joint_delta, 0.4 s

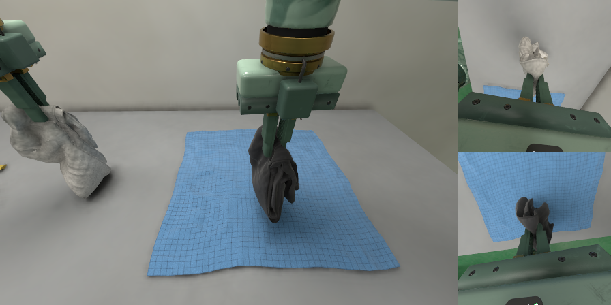R joints 147 24 -95 103 -97 114 36, 497 -69 321, 4 -2 -100, 9 -100 2, 8. L joints 144 55 -93 95 159 -137 3, 563 318 346, 9 0 -100, 100 -1 9, 7. Torso joints 98. Base. Head 0 40. Camera 275 -2 498, 76 0 -64, 0 -100 0

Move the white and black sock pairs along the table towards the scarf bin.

R500501500501500500499497 L501500500501500501502493 B498484500
